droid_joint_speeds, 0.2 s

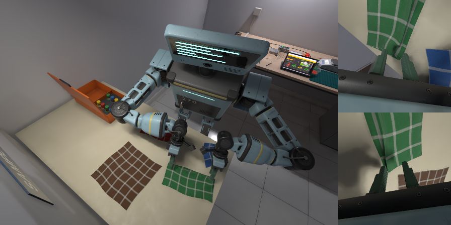R joints 102 19 -91 121 46 -95 4, 439 -16 44, 45 4 -89, 89 10 45, 33. L joints 93 51 -83 140 -138 94 2, 415 197 46, 45 5 -89, -88 -10 -46, 31. Torso joints 388. Base. Camera 786 70 831, -63 -23 -74, -39 92 6

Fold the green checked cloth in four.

[0.10, -0.04, 0.33, 0.02, 0.63, -0.26, 0.05, 0.64, 0.35, -0.06, 0.25, -0.02, 0.96, 0.22, 0.09, 0.60, 0.002, 0.000, 0.000, 0.00]
